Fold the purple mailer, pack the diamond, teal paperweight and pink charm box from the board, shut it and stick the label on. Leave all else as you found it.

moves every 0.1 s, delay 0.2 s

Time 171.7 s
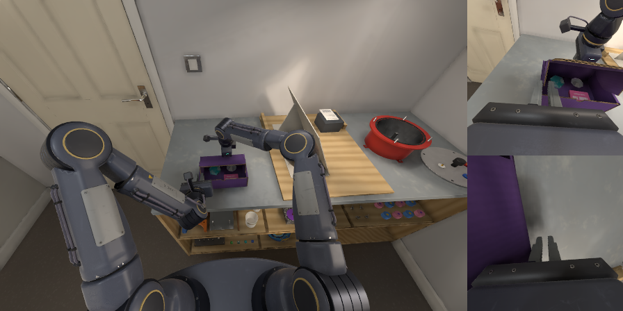C548 R492667403498596527492473596011e549588336 L467648356492542590599495511011e425557305 E496548

L524467495480501499500
L533469501481500498500
L539472503481500498500
L541485504485501498500
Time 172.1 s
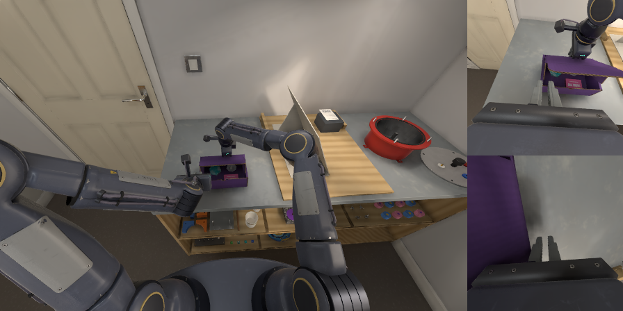C548 R492667403498596527492473596011e549589336 L469633348493566575600501508011e423540278 E496548

L538498507491501499500
L525506510496500500500
L511509510
L502511504
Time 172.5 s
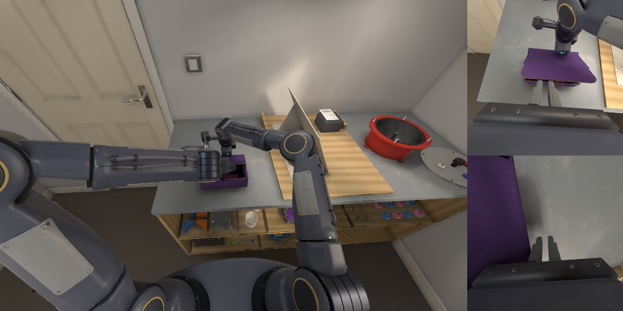C548 R492667403498596527493473596011e549589336 L483626349496580560600500508011e428540282 E496548

L500512497502500500500
L500514494503500500500
L500515493503500500500
L500515495503500500500
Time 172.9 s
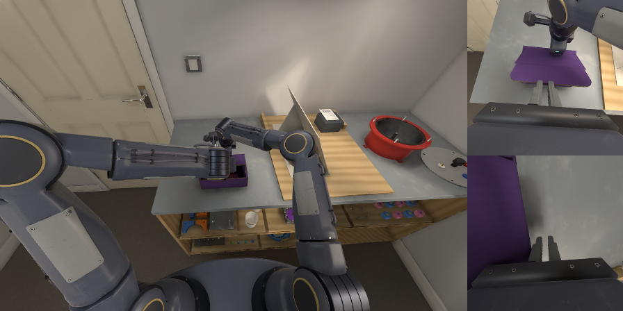C548 R492667403498596527493473596011e549589336 L488629352495581559600500508011e431542287 E496548

L500516496504500500500
L500517497505500500500
L499516499505500501500
L499516501506500501500
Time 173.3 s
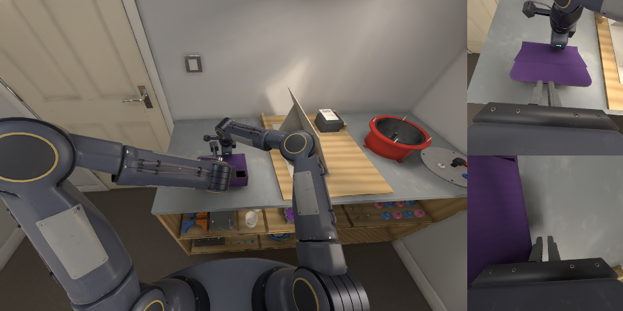C548 R493667403498596528493472596010e549589336 L489635349495578563600500508011e434542289 E496548

L499517502507500500500
L498517504507500500500
L498516507508499501500
L498516509509499501500
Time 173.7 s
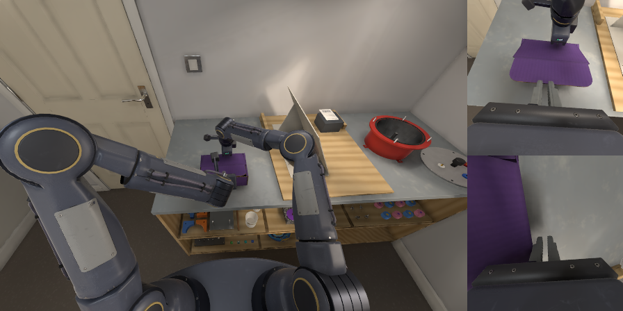C548 R493667404498596528493472596009e549589336 L489642348495572569600500507011e437545294 E496548

L498516510511500501500
L498514512512500501500
L498513514513500501500
L498511516513500501500
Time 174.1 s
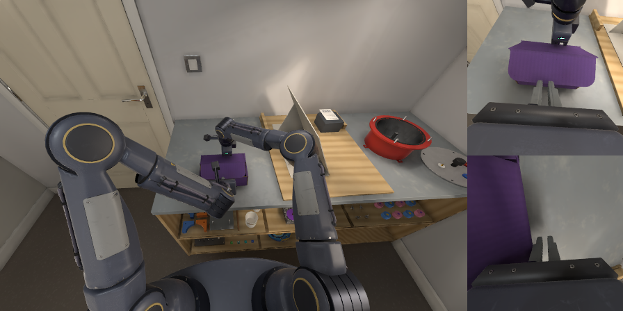C548 R493667403498596528493472596010e549588336 L488648351494564577600500508011e442550302 E496548

L498510517512500501500
L499507517511500500500
L499505517511500500500
L499502511
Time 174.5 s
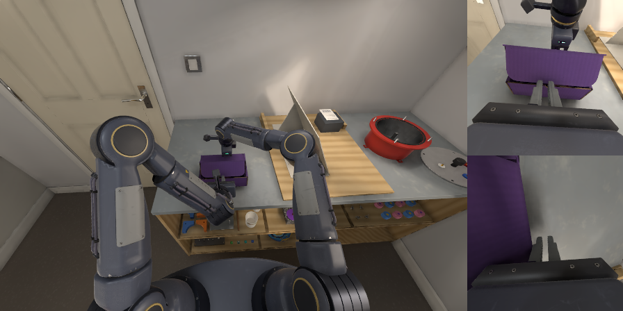C548 R492667403498596528493472596010e549588336 L488653357493550587600500507011e448559311 E496548

L499500504
hold
hold
hold
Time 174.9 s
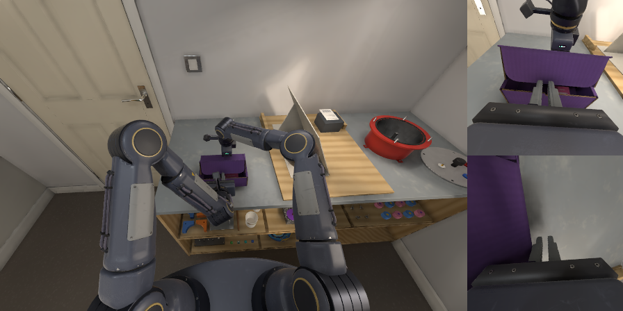C548 R492667403498596527493473596010e549588336 L487654361494541591600500507011e451564315 E496548

R500503499502500500500
R499506501503500500500
R499508502504500500500 L500500500
R499509502505499500500
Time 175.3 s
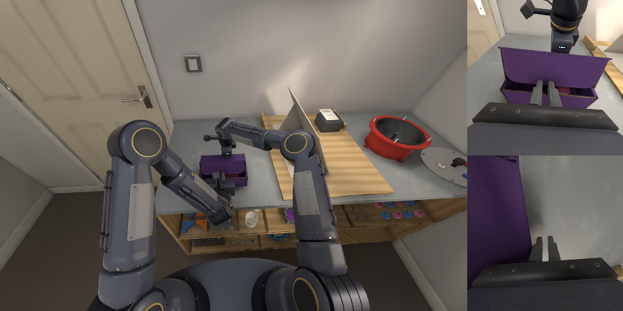C548 R492667403497596528493472596010e549588336 L487654362493541591600500507011e451564315 E496548

R500508502505499500500
R500508502505500500500
R501507503506500499500 L500499500
R500506502506500500500 L500499499
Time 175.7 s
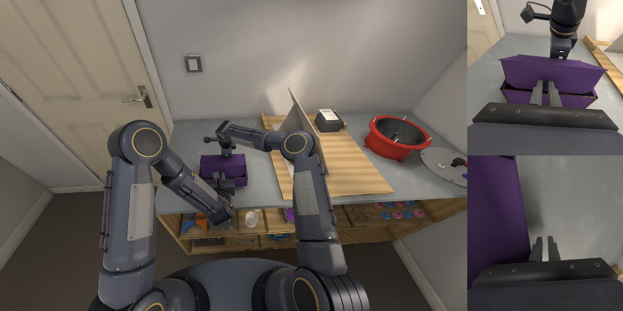C548 R492669405497594533493467594010e550588336 L487654362493541591600500507011e451564315 E496548

R500505501505500500500 L500499499
L500499497
L500493490
L501485484498499500500
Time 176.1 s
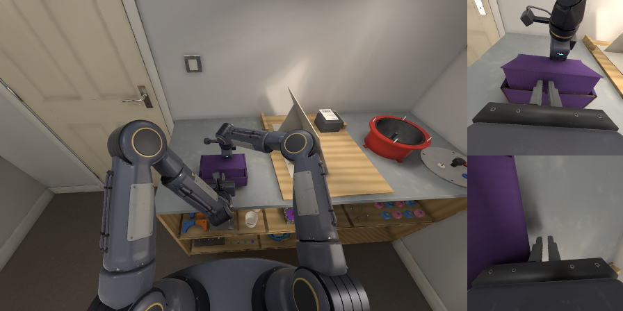C548 R492669406497593538493462592010e550588336 L487654361494541591600500507011e451564316 E496548

L500472490492499500500
L500464504488500500500
L498475520490500499500
L499494529
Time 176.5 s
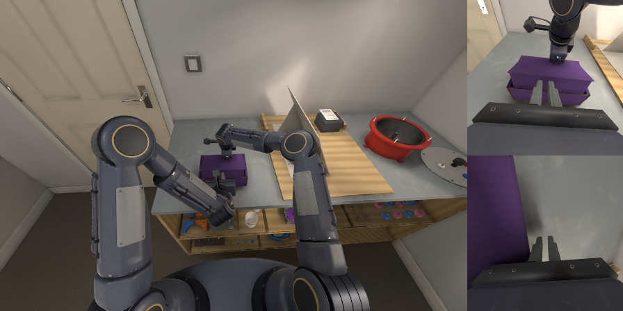C548 R492670406497593538493462592011e549588336 L487647358493547588600500508011e448557310 E496548

L498514521
L500522507500501500500
L501525496
L500524495
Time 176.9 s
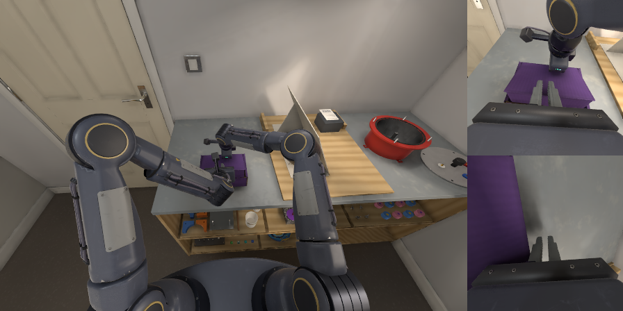C548 R492670406497593538493462592011e550588336 L487646366493553584600500508011e442553306 E496548

L500522495
L500519496
L500512497
hold
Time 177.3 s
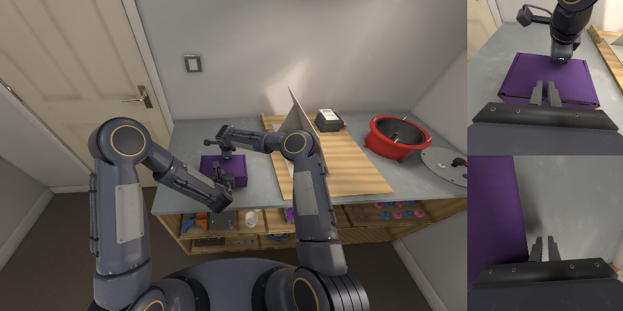C548 R492671405497592539493461592011e550588336 L487654365494553585600500508011e445560312 E496548

hold
hold
R500495498 L500497500
R500489495 L500493499
R500482492 L501484496
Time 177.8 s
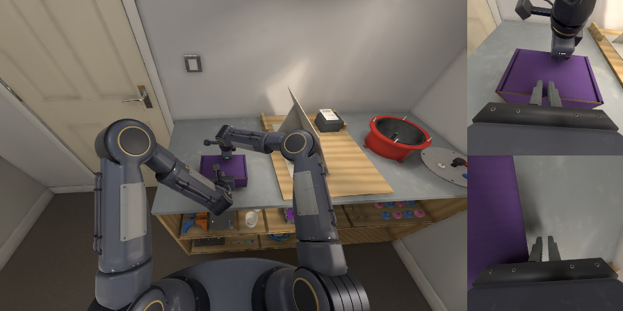C548 R492671406497592539493461592011e550587336 L487657365494553585600500508011e446562314 E496548

R501477489 L501477492
R501471487 L501470490
R503470485500501500500e510482492 L499469488499500500500
R511477484499508503500 L491474488495499500500
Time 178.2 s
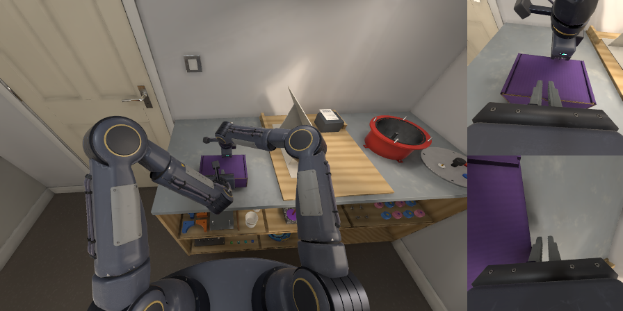C548 R492663402497592539493461592011e551583334 L487651363494553585600500508011e444558310 E496548

R522487484499516506500 L480483489490499500500
R533492480498524510500 L467487487483500499500
R538491476497529512500 L458487483479500498500
R543490474497532513500 L451489479477500498500
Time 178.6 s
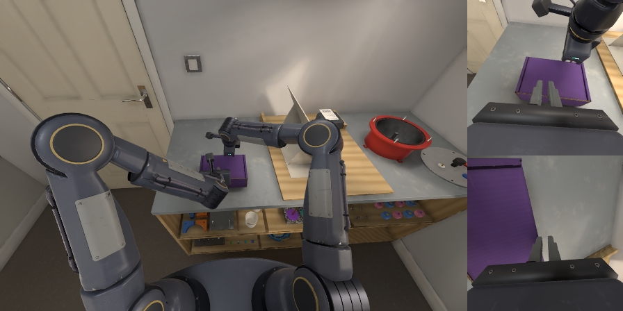C548 R498655396498592539509461592011e557575330 L482642359493561579600501508011e438548299 E496548

R543490474497532513500 L449494478477500498500
R544491474497533513500e532479473 L447498478477500498500
R542491474497532513500 L448501479478500498500
R543490474497532513500 L449503478477500499500
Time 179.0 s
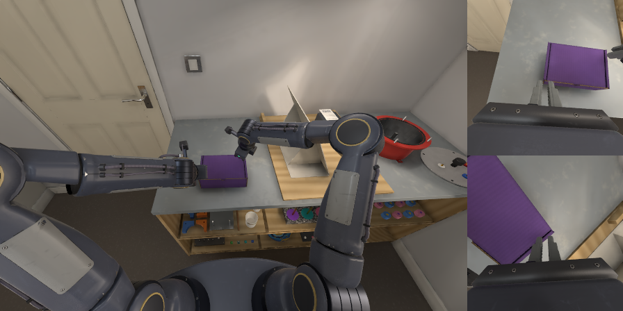C548 R513652388497593537549469581011e570564321 L464638352495581559600500508011e423540277 E496548

R542490474497532513500 L454503478476500499500
R543490474497532513500 L464502481479500498500
R543490474497532513500 L474501486485501498500
R542490475497531513500 L487500491492501499500
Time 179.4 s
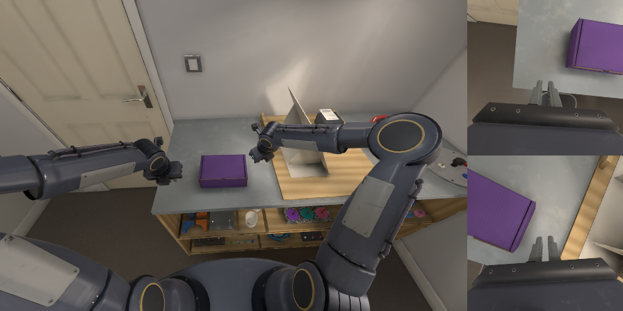C548 R531648378496594535584484551011e581555308 L444638344497595531600501509011e416539267 E496548

R542490474497532513500
R543490474497532513500
R542490475497531512500
R542491475497531512500
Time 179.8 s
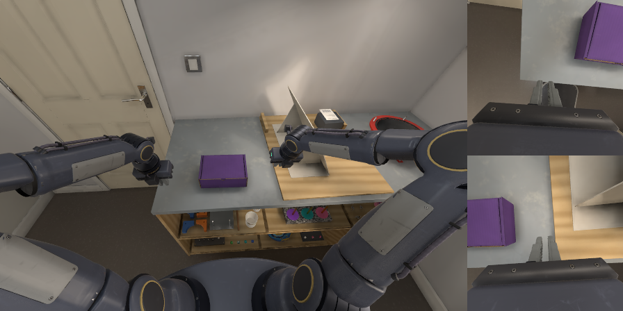C548 R549644367494594533600504508011e588547291 L437639340499599517600499508011e414540267 E496548

R541490475498532513500
R542490474498532513500
R541490475497530512500
R534492479497525510500
